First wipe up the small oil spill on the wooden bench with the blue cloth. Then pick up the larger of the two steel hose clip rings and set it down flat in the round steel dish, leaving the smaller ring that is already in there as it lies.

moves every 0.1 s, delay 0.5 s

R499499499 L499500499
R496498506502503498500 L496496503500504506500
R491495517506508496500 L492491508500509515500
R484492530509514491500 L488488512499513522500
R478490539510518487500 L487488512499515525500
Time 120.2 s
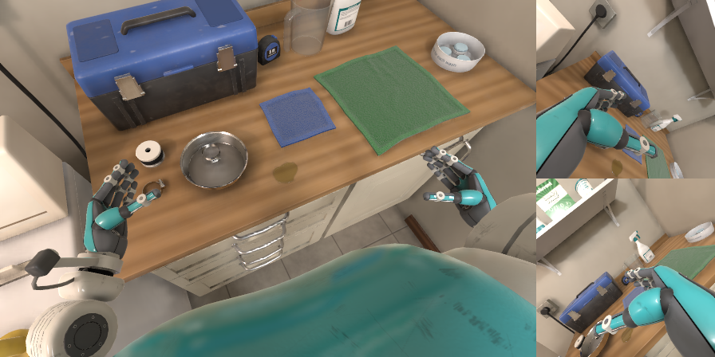C561 R556583301407490535536500593063t510492581i514569582m503570583r492570580l481569568e565565228 L460572292562483576572474435063t510508581i514431582m503430583r492430580l481431568e460581202

R475489545508517482500 L488489512500515527500
R474488546503513478500 L488489512500514528500
R475488545499508474500 L488488511500514529500
R476489543496504472500 L489488510500513529500
R478490539496500470500 L489490510500513530500
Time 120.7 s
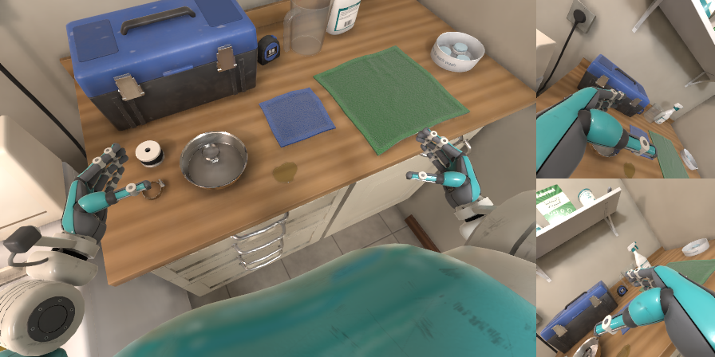C561 R551580313414495550550485585063t510492581i514569582m503570583r492570580l481569568e560572232 L457568296576503565565492424063t510508581i514431582m503430583r492430580l481431568e443578208

R480491535495496469500 L489491510500512530500
R481492532495493469500 L487490510501512529500
R481493529496492469500 L487491510500511529500
R484493526497491471500 L487492509500510528500
R488493521498491473500e496464541 L487493507500509526500
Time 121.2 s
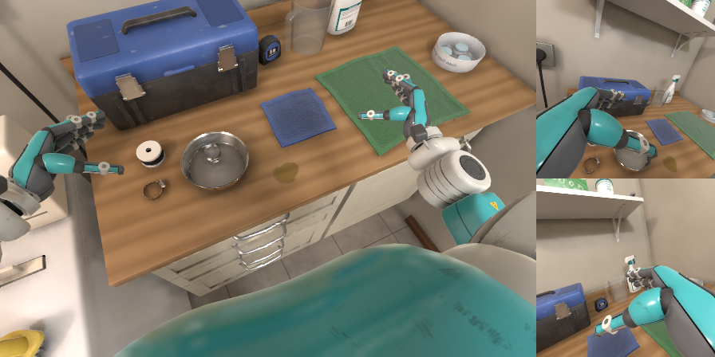C561 R539576334425528560549463579063t510492581i514569582m503570583r492570580l481569568e567572245 L452564301579540547544517412063t510508581i514431582m503430583r492430580l481431568e425567216

R491494518498491475500e491480529 L487493506500508524500
R490495517498490475500e488493523 L487493506499508525500
R489494518499488474500e484499523 L486494507498507527500
R487494520499487472500 L484494508497507529500
R486494520498486471500 L483494508497507530500
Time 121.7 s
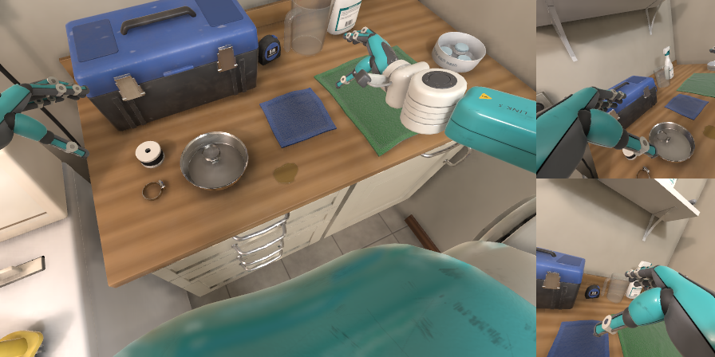C561 R529574351447570547510450586063t510492581i514569582m503570583r492570580l481569568e579545279 L444561306553579532509532406063t510508581i514431582m503430583r492430580l481431568e417555227

R487495519498484470500 L482494508496507530500
R488495518498483471500 L482494507495506530500
R489495517498482472500 L482494506494505528500
R490495517497482472500 L482495505495503523500
R491495517498484474500 L488496503497502514500
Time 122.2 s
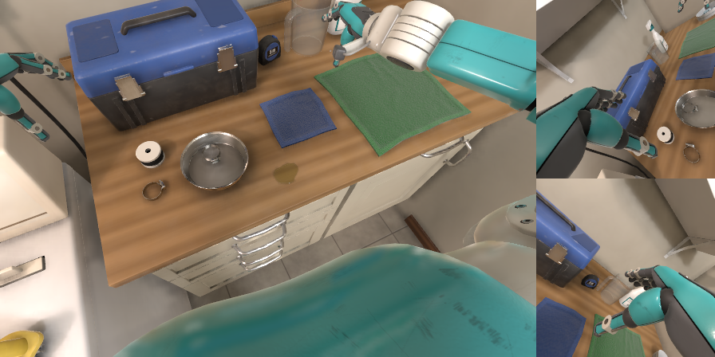C561 R525572360474588539475455586063t510492581i514569582m503570583r492570580l481569568e574543288 L436559310517596524484526405063t510508581i514431582m503430583r492430580l481431568e416550235

R492496515498486479500 L495498500498501506500
R495497509499491487500
R498498502500496494500
hold
R500499497500500500500
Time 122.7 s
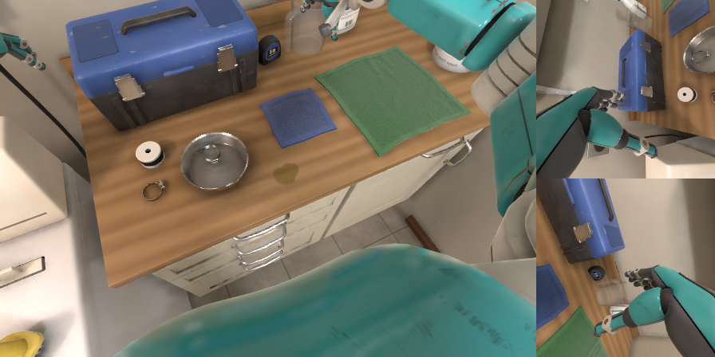C561 R520571371514594532432486571063t510492581i514569582m503570583r492570580l481569568e556540302 L425556314471595515468505406063t510508581i514431582m503430583r492430580l481431568e417542244

R500499497
L500500498
R500500497 L500501498
R500504497e495507501 L500504498e502507503
R500509497e494515501 L500509498e502513504
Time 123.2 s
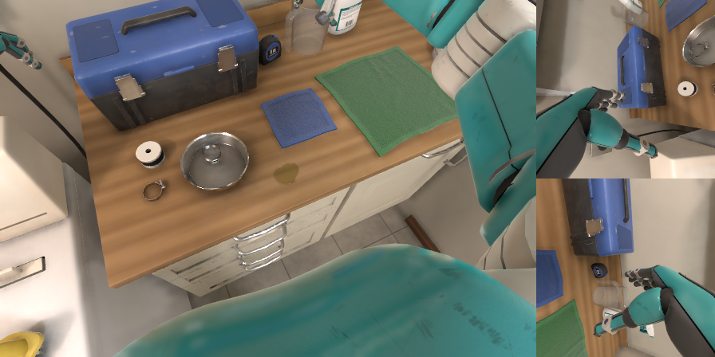C561 R519570374523592532425495566063t510492581i514569582m503570583r492570580l481569568e550539305 L425556314470594514467504406063t510508581i514431582m503430583r492430580l481431568e417542244

R500514498e494521502 L500514498e502519504
R500519498e495525502 L500519499e502524504
R500524498e495528501 L500524499e502528503
R500528497e495530501 L500529498e502529502
R500527497e495529501 L501528498e502528501
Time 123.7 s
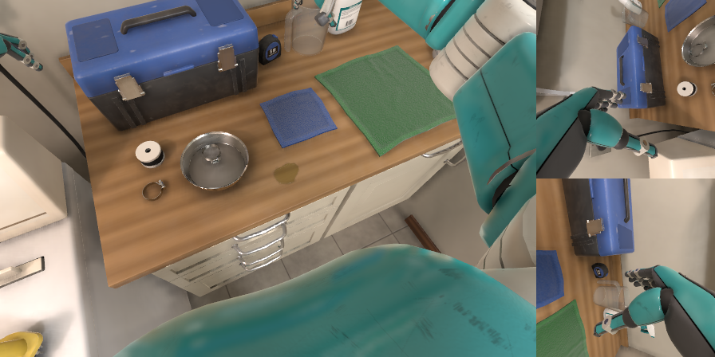C561 R519570374522592532425495566063t510492581i514569582m503570583r492570580l481569568e550540305 L425557314470594514467504406063t510508581i514431582m503430583r492430580l481431568e417543244

R500523497e495526501 L500523498e501525502
R500521497e495524502 L500521498e501524503
R500520497e496523502 L500520498e501523503
R500520498e496523502 L501520498e501523503
R500521498e496524502 L501521498e501523503
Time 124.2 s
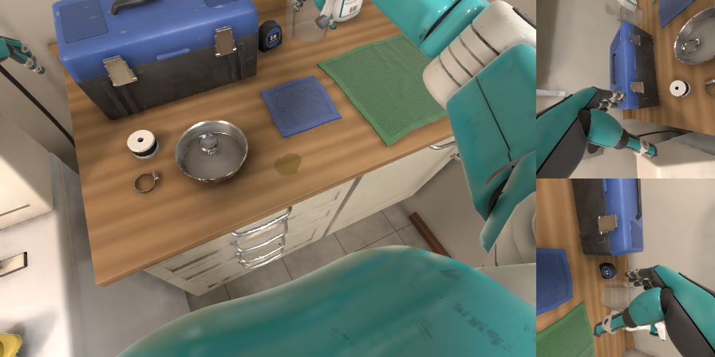C561 R519572374522592532425495566063t510492581i514569582m503570583r492570580l481569568e550541304 L425558313470594514467504406063t510508581i514431582m503430583r492430580l481431568e418544244

R500522497e496525502 L500522499e501524503
R500521497e496524502 L500522499e501524503
R501519498e496523502 L500520498e501523503
R500519498e496523502 L500519498e501522503
R500521497e496523502 L500521498e501523503
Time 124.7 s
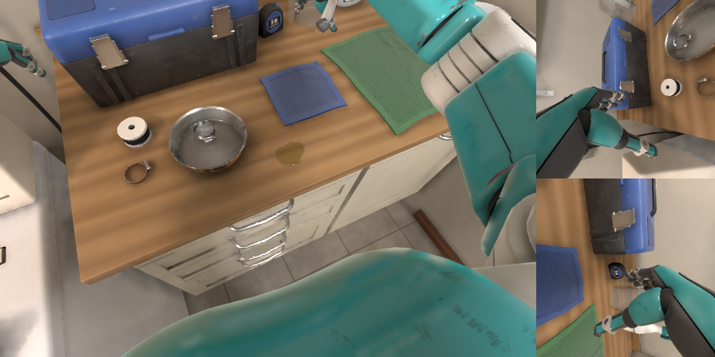C561 R519572373523592532425495566063t510492581i514569582m503570583r492570580l481569568e550543303 L426558312470594514467504406063t510508581i514431582m503430583r492430580l481431568e418545243

R500520497e496522502 L500520498e501522503
R500518498e496521502 L500518498e501521503
R500518498e496522502 L501519498e500521503
R500519498e496523502 L501519499e500522504
R500518498e496523502 L500518499e501522504
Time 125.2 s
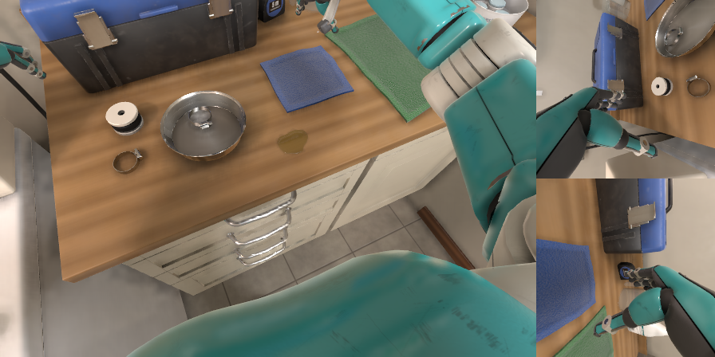C561 R520572372522592532425495566063t510492581i514569582m503570583r492570580l481569568e550544303 L426558312470594514467504406063t510508581i514431582m503430583r492430580l481431568e419546243

R500514498e496521502 L500514498e501521505
R500508497e496516502 L500509498e501515504
Re496508502 L500504498e501507503
hold
hold
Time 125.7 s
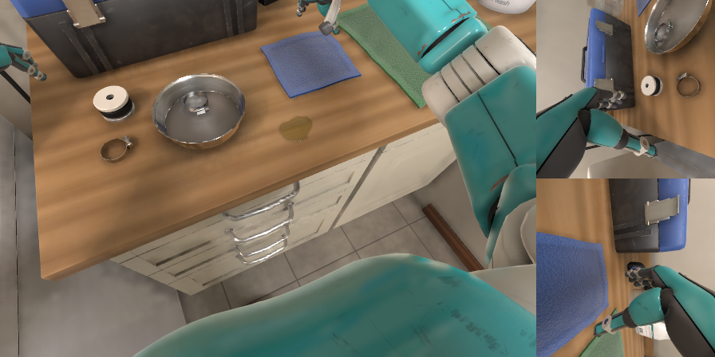C561 R520571371522592532425495566063t510492581i514569582m503570583r492570580l481569568e551547302 L427557311470594514467504406063t510508581i514431582m503430583r492430580l481431568e419548243

hold
hold
R500508502500498500500
R500515505500497500500
R500517505500496500500
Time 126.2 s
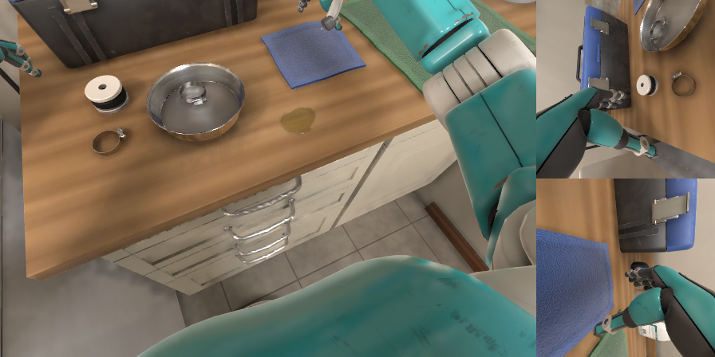C561 R521569370522592532425495566063t510492581i514569582m503570583r492570580l481569568e551547301 L427556310470594514467504406063t510508581i514431582m503430583r492430580l481431568e419547243

R501514503501497500500
R500508500
R500503498
hold
hold
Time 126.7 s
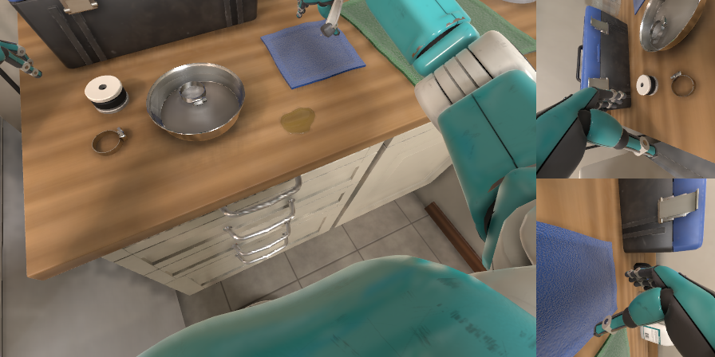C561 R521575373521592533422495563063t510492581i514569582m503570583r492570580l481569568e548548302 L427556310470594514467504406063t510508581i514431582m503430583r492430580l481431568e419547243

hold
hold
hold
R500498496
hold
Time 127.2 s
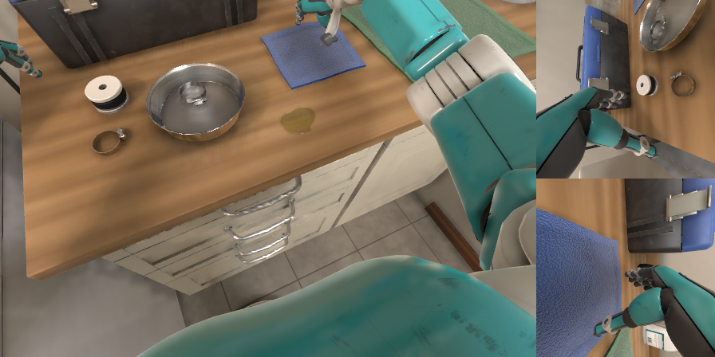C561 R521577373521592534422495562063t510492581i514569582m503570583r492570580l481569568e548549302 L427556310470594514467504406063t510508581i514431582m503430583r492430580l481431568e419547243

hold
hold
R498507494499499500500
R497515491
R497517492
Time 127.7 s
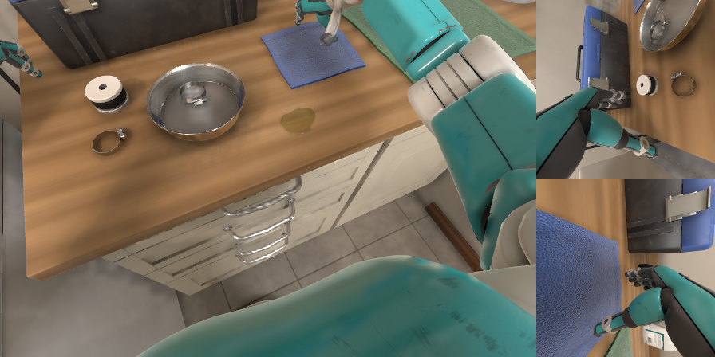C561 R521577373521592534422495562063t510492581i514569582m503570583r492570580l481569568e548549302 L427556310470594514467504406063t510508581i514431582m503430583r492430580l481431568e419547243

R499515495500499500500
R500512497
R500510498
hold
hold
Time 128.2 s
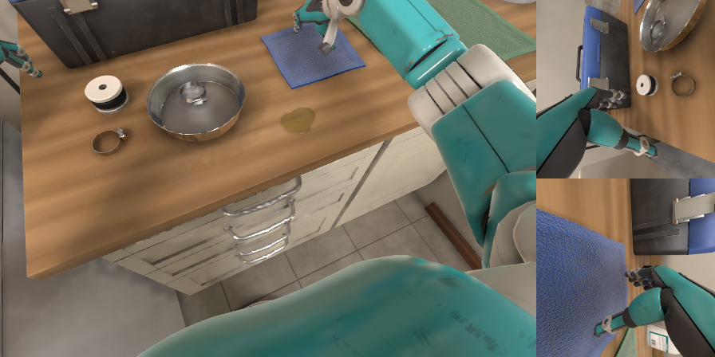C561 R520582371521592533421496561063t510492581i514569582m503570583r492570580l481569568e549551301 L427556310470594514467504406063t510508581i514431582m503430583r492430580l481431568e419547243

hold
Rt503502501
R502502498t504502501
Ri501500500
Rt505502501
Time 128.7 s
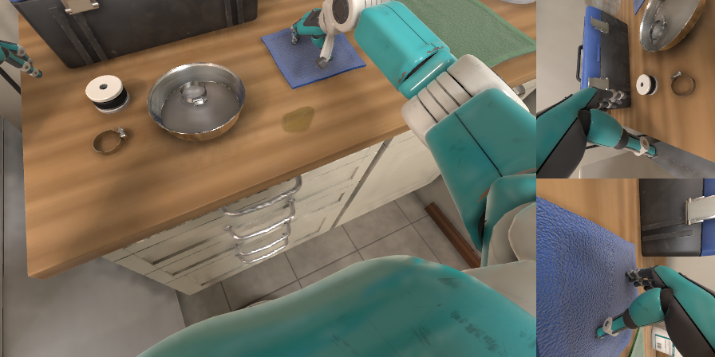C561 R519585371520592533421496561063t508491581i513570582m503570583r492570580l481569568e548552301 L427556310470594514467504406063t510508581i514431582m503430583r492430580l481431568e419548243

Rt503506502i501495501m500495500r500495500l500496502
Rt502506501
Ri500495501m500495500
Rr500498500
Rt503512503i500493501m500497500r500494500l500496502
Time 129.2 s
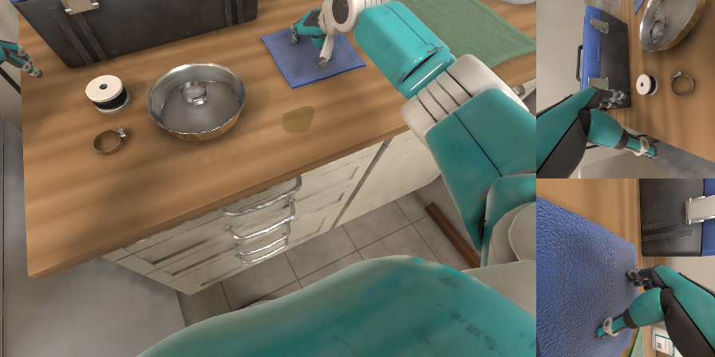C561 R519585371521592533421496561063t508491581i513570582m503570583r492570580l481569568e548552301 L427556310470594514467504406063t510508581i514431582m503430583r492430580l481431568e419548244

Rt503521502i500488501m500495500r500494500l500495502
Rt504529500i500484501m500493500r500495500
Rt504527499i500486501m500494500r500497500
Rt505520497i501487500m500494500r500496500l500497501
Rt504515494i501483497m500488498r500487500l500487501 L501499499
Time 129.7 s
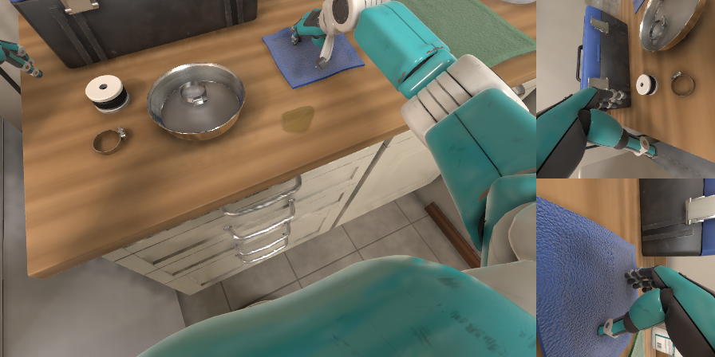C561 R519585371520592533421496561061t507494581i513567582m503564583r492564580l481564570e548552301 L427556310470594514467504406063t510508581i514431582m503430583r492430580l481431568e419548244

Rt504512494i501482496m500488498
Rt503510495i501483496m500489498r500489500l501489499
Ri501488497m500493499r500493500l500494499
Rt501507498i501489498m500495500r500495500l500495500
Rt501508497i501488498m500494499r500496500l500496500
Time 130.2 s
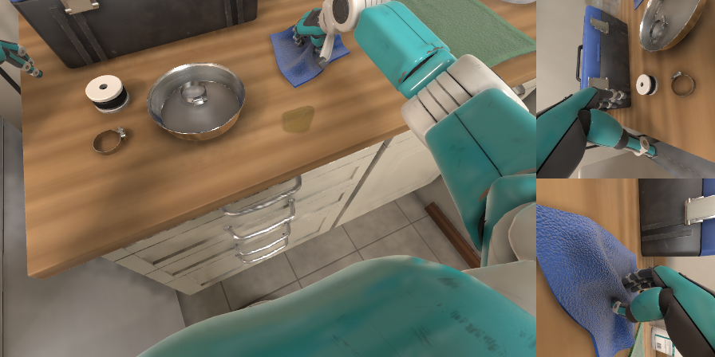C561 R519585371520592534421495561018t509525580i512553583m503553582r492554580l481556573e548553301 L427556310470594514467504406063t510508581i514431582m503430583r492430580l481431568e419548244

Rt501509496r500497500
Rt501510495i500487496m500493498r500497500l500497500
Rt501511495i500487496r500497500
Rl500498500
Ri500487496m500493498
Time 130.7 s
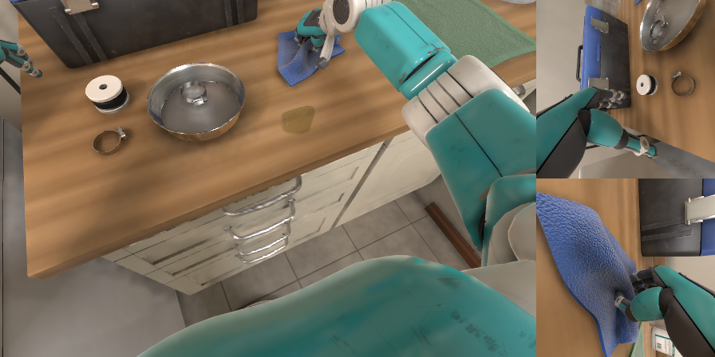C561 R519585371520592534421495561006t511529578i513545582m503544582r492542580l482542572e548553301 L427556310470594514467504406063t510508581i514431582m503430583r492430580l481431568e419547243

Rr500499500l500499500
R501502497i500486496
R501497494t502512495r500499500l500499500
R501492490t502513494
R500488489i501486495m501493497r500498500l500499500
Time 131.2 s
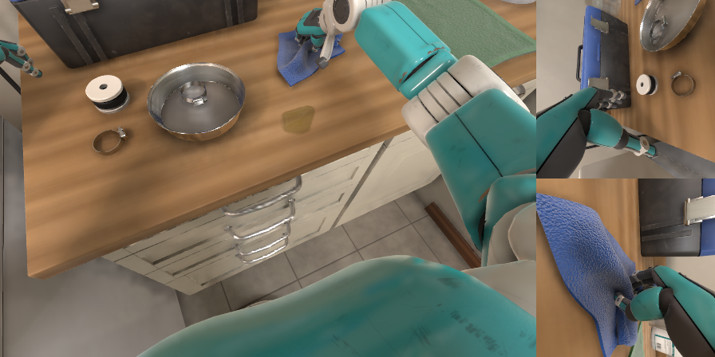C561 R519585371520592534421495561005t511529579i513544582m502543582r492538581l482539572e548553301 L427556310470594514467504406063t510508581i514431582m503430583r492430580l481431568e419548243

R499488489t502514493m501492497l500498500
R499492492i500486495
hold
Ri499486495
Rt501515493r500499499
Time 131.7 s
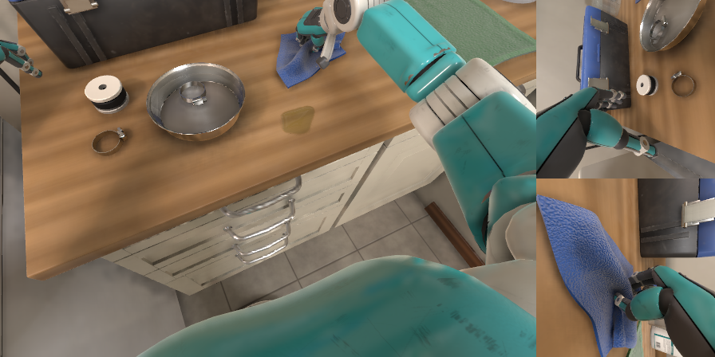C561 R519583368520592533421495561005t511528579i513543583m502542583r492537581l482538572e551553299 L427556310470594514467504406063t510508581i514431582m503430583r492430580l481431568e419547243

hold
Ri499485494
R500499496m500492497r500499500
R501500484499501501500
R502500468498501502500
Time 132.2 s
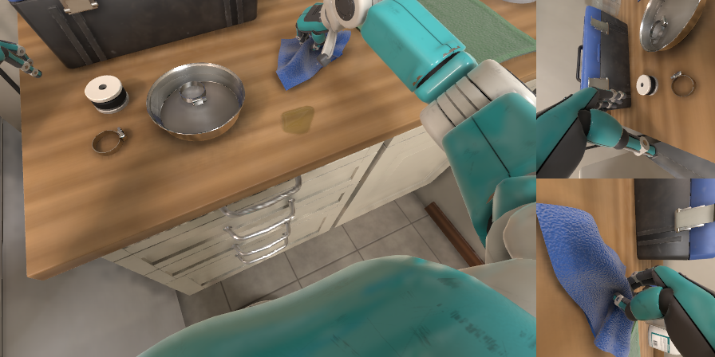C561 R519581367520592533421496561004t512528580i514542583m503541583r492536581l481536572e552552299 L427556310470594514467504406063t510508581i514431582m503430583r492430580l481431568e419547243

R503500453497501502500i502485495l500499500
R503501447496501502500
R503503449496501502500t502516492
R502506455497501502500i499485494m501492497r500499500
R501510464
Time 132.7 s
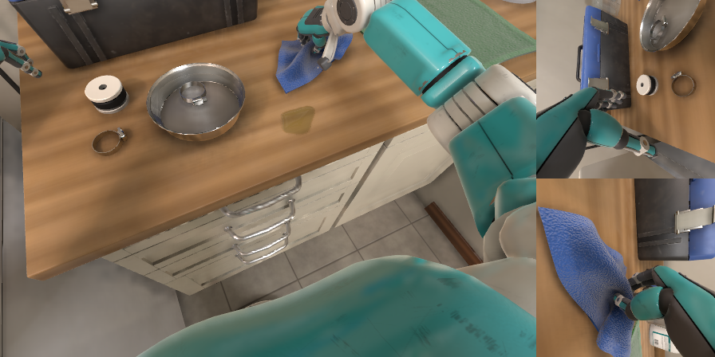C561 R519581363520593532421495561004t510528580i511542583m502541583r492535580l481536572e554553298 L427556310470594514467504406063t510508581i514431582m503430583r492430580l481431568e419547243

R502512471
R506508471
R509505466
R500504464
R488504466t502516492
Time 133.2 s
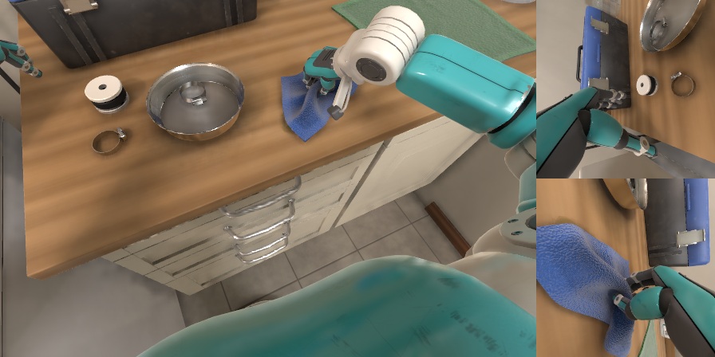C561 R520583339517595527422496563004t512527580i513542583m502540583r492534580l481535572e570552287 L427556310470594514467504406063t510508581i514431582m503430583r492430580l481431568e419547243

R475504476l500499500
R467504488
R465504505
R470504519
R482504529
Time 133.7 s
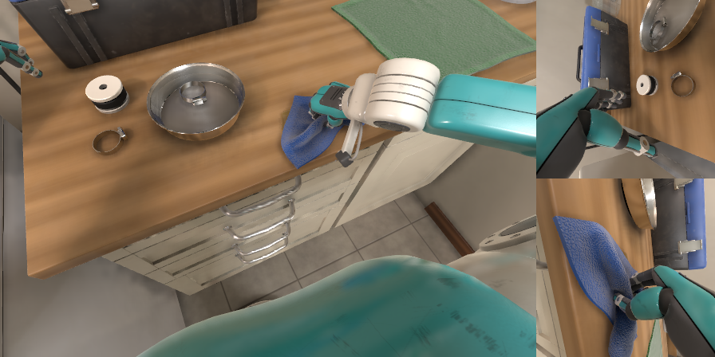C561 R520585322516595528422495563003t511528580i511542583m502540583r492534580l481535572e578546281 L427556310470594514467504406063t510508581i514431582m503430583r492430580l481431568e419548244

R497504534
R515504531
R528504523
R535504507
R536504492
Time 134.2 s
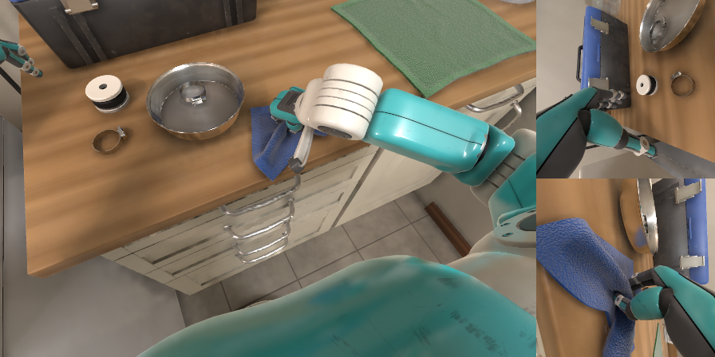C561 R506585325516595527422495563003t511527580i512542583m502540583r492534580l481534572e566560286 L426556311470594514467504406063t510508581i514431582m503430583r492430580l481431568e419548244

R526504478
R512504469
R495504469
R483504476
R475504490
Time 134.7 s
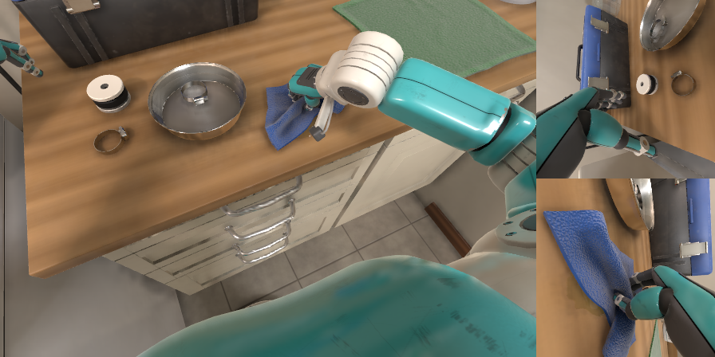C561 R518585333516595527422495563003t511528580i512543583m502540583r492534580l481534572e572553285 L427556311470594514467504406063t510508581i514431582m503430583r492430580l481431568e420547244

R472504503
R478503515
R488504523
R502504524
R514504520
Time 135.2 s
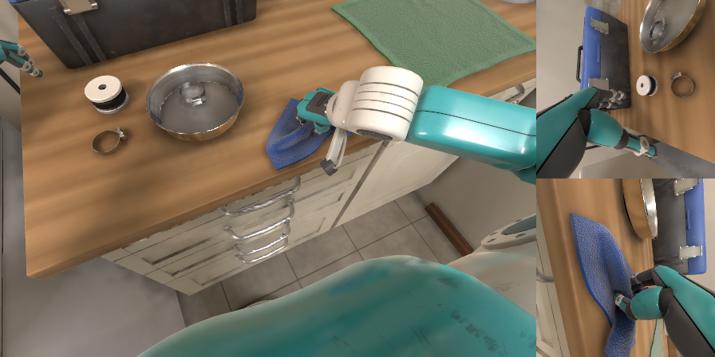C561 R516585322516595527422495563003t511528580i511542583m502540583r492534580l481534572e575552282 L427556310470594514467504406063t510508581i514431582m503430583r492430580l481431568e419548244

R522504511
R525504500
R520504489
R512504482
R502504481
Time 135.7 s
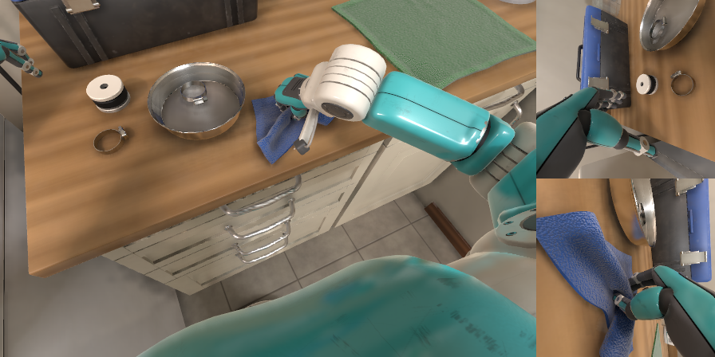C561 R510585331516595527422496563003t511528580i512542583m502540583r492534580l481534572e566559287 L426556311470594514467504406063t510508581i514431582m503430583r492430580l481431568e420548244

R493504484
R487504491
R484504498
R487504506
R491504511
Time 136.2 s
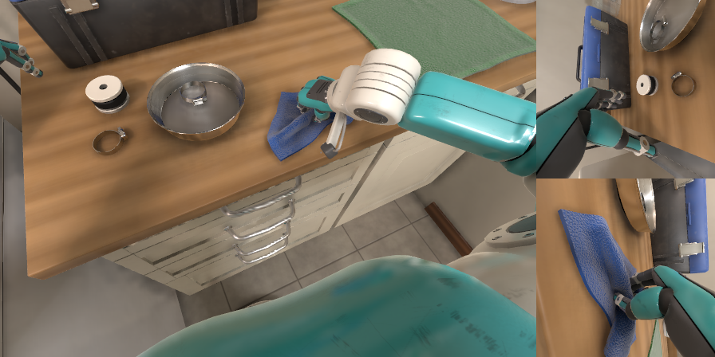C561 R518585327516595527422495563003t511528580i511543583m502540583r492534580l481534572e574553283 L427556310470594514467504406063t510508581i514431582m503430583r492430580l481431568e419548244

R498504512
R505504511
R510504507
R512504502
R510504497
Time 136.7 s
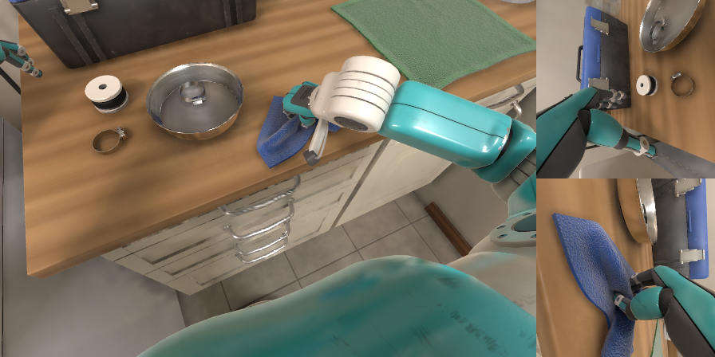C561 R512585327516595527422495563003t511527580i512542583m502540583r492534580l481534572e569557285 L426556311470594514467504406063t510508581i514431582m503430583r492430580l481431568e419548244

R508504494
hold
hold
hold
hold
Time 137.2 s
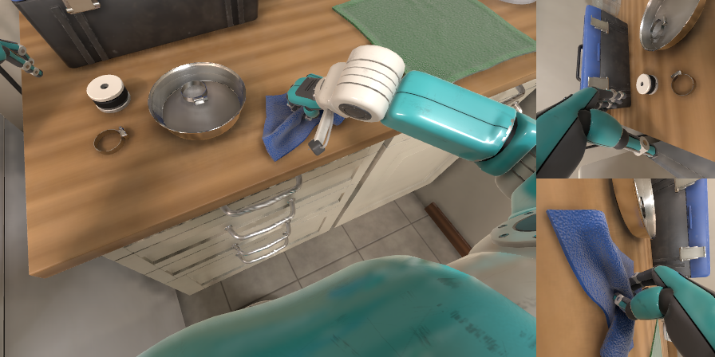C561 R515585329516595527422495563003t511528580i512543583m502540583r492534580l481534572e571556285 L427556311470595514467504406063t510508581i514431582m503430583r492430580l481431568e420548244

R503490505500501500500
R503477512501503501500
R503469523503505502500r500499500
R503470532503505503500i501484494
R503479543503505504500
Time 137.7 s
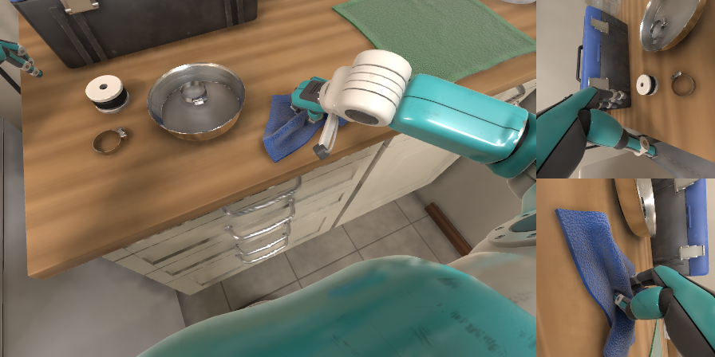C561 R515585328516595527422495563003t511528580i512543583m502540583r492534580l481534572e572555284 L427556310470594514467504406063t510508581i514431582m503430583r492430580l481431568e419548244

R503489550504506504500
R503495554504506503500
R504498555504506503500
R504499555504505503500
R504500553504505503500
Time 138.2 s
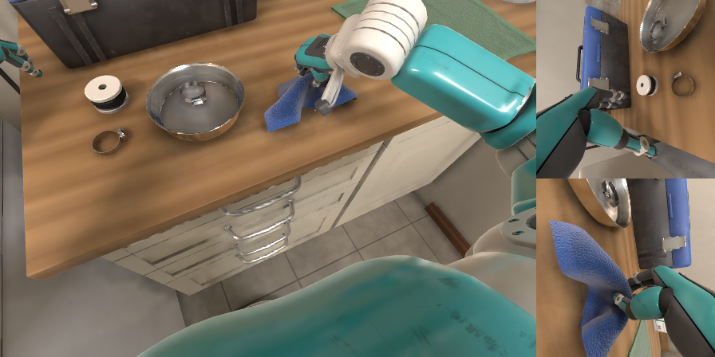C561 R516573339515595529427491567004t511528580i512542583m502540583r491534581l481534572e569553288 L427556310470594514467504406063t510508581i514431582m503430583r492430580l481431568e419547243

R503499545504505502500
R502499533503504501500
R501499517502502501500
hold
hold
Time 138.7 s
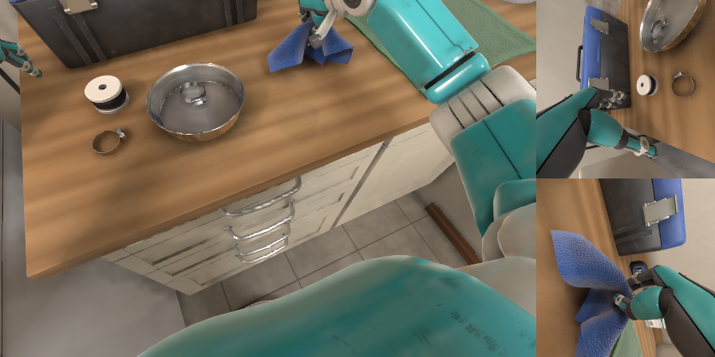C561 R518572371512593534436481574004t510528580i512542583m502540583r491534581l481534572e550552300 L427556310470594514467504406063t510508581i514431582m503430583r492430580l481431568e419547243

hold
hold
hold
hold
hold
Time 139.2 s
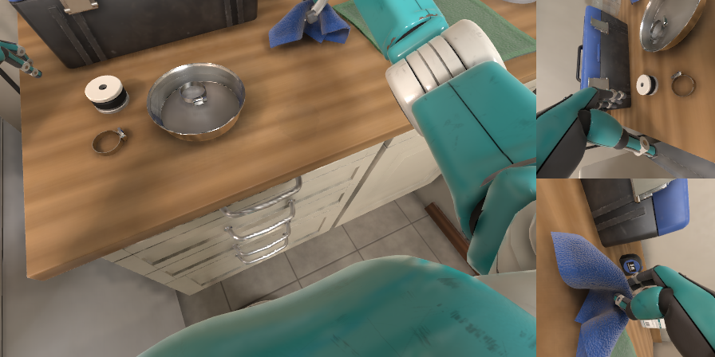C561 R518572380511593536439478576003t510528580i512542583m502540583r491534581l481534572e542547304 L427556310470594514467504406063t510508581i514431582m503430583r492430580l481431568e419547243

hold
R501510494499495496500
R501521491498491493500
R501525487497489491500
R501523484497489491500
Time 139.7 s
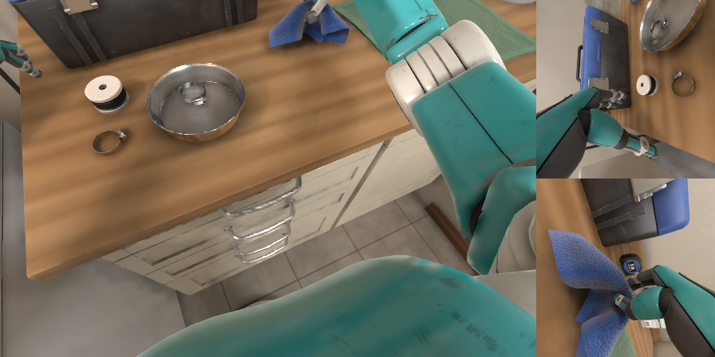C561 R518572380511593536439478576003t510528580i512542583m502540583r491534581l481534572e541547304 L427556310470594514467504406063t510508581i514431582m503430583r492430580l481431568e419547243

R501518483497490492500
R501514484497491494500
R501508488498495496500
hold
hold
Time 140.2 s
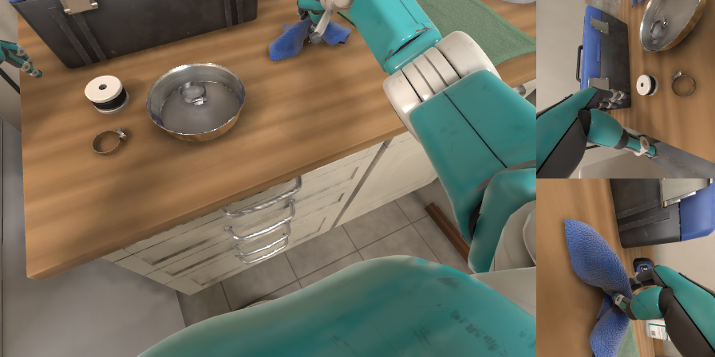C561 R519581377517592534427489567003t511528580i512542583m502540583r491534581l481534572e542550303 L427556310470594514467504406063t510508581i514431582m503430583r492430580l481431568e419547243

hold
hold
Rt501513494i502487496m501495498r500503501l499503501
Rt499495502i502503501m501509501r500512503l497513502
Rt499473503i502521501m501521501r500527502l498526499
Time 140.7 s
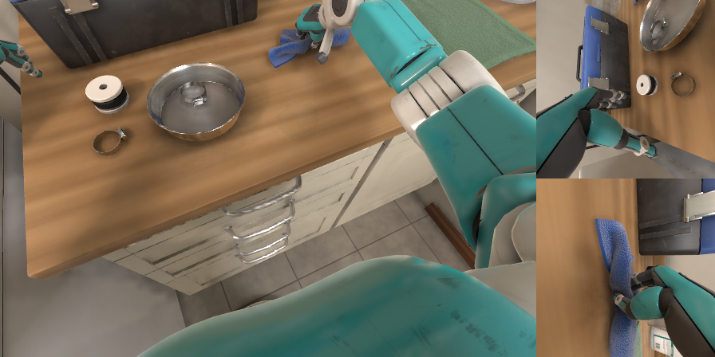C561 R519585373520592534421495561004t511528580i511542583m502540583r491534581l481534572e545552302 L427556310470594514467504406063t510508581i514431582m503430583r492430580l481431568e419548243

Rt499465501i502526499m500525501r499533499l500527496
Rt500469498i502529496m500525499r501528496l502519495
Rt500484497i503523493m500521495r501519494l501510496
Rt500495499i504516494m500514496r501507497l502505498
Rm500508496r500499500l501503498
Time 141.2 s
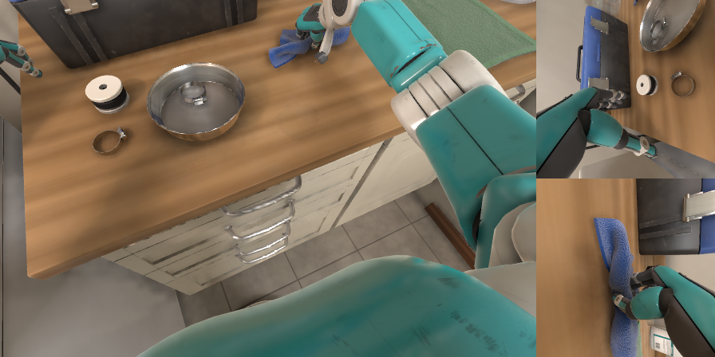C561 R519584373520592534421495561008t511525581i512543584m503543583r491540583l479542574e545552302 L427556310470594514467504406063t510508581i514431582m503430583r492430580l481431568e419548243

R500500498500500500500i504506497m500503498
Ri503501499m500499500
Ri502498501m500497501l500502499
Ri502496502m500496502
Ri502495502m500495502
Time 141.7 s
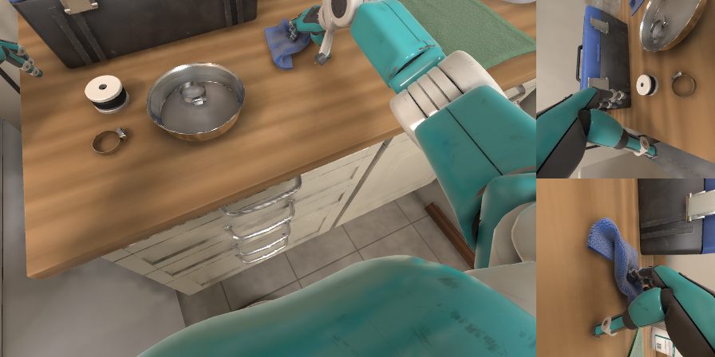C561 R519585373520592533421495561063t510492581i513576579m503577581r492574579l481568568e544552301 L427556310470594514467504406063t510508581i514431582m503430583r492430580l481431568e419547243

Ri502495502m500494502
R501494497i501495502m499494502 L505505500
R501484497i501495502m499495502 L513514504501500500500
R502475497i501496501m499496502 L520525508i500501500m500501500r500501500
R503470497i499500500m500499500 L525535510
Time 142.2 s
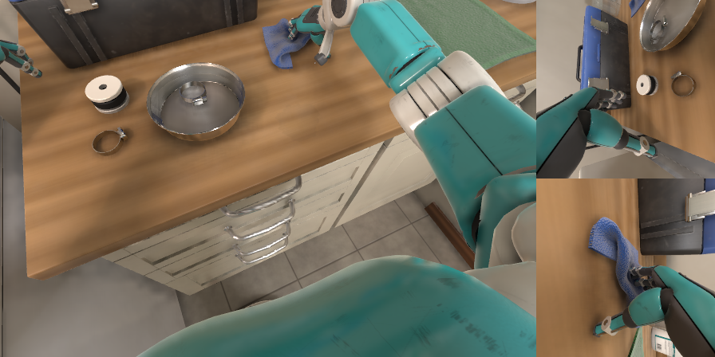C561 R519585373520592533421495561063t510492581i515576579m503576580r492571580l481568568e544552301 L427556310470594514467504406063t510508581i514431582m503430583r492430580l481431568e419547243

R507468493 L524537509t500499500l500501500
R512467488i499503499m500501499 L518531506
R519467483 L511519503
R524468480m500501500 L504508500l500501501
R524473480 L501501499500501499500
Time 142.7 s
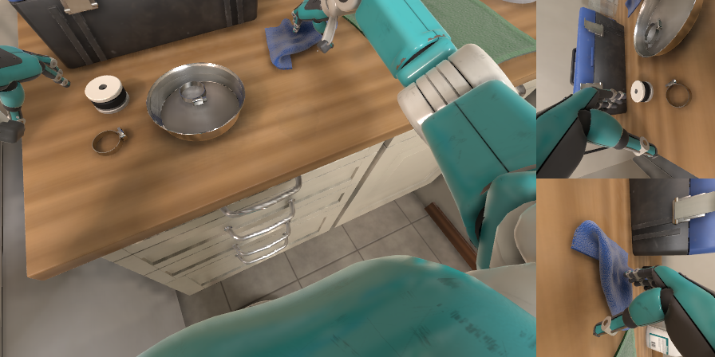C561 R520578373520592533421495561063t510492581i515567583m502569583r492571580l481569567e546551302 L432564313470594515467504406063t510508581i514431582m503431583r492430580l481431568e421551244

R519480484
R511487489 Ll500499500
R504494494
hold
hold
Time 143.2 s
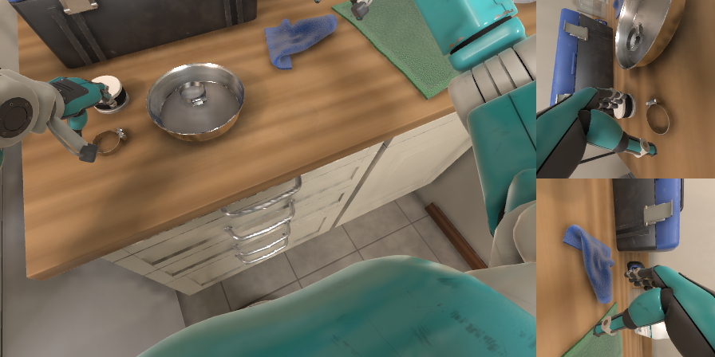C561 R529561366520592534421495561063t510492581i514568582m502570582r492571580l481569567e558546299 L439575316471594515467504406063t510507581i514432582m503431583r492431580l481433568e426557246

hold
hold
L499499497
L499499496
hold
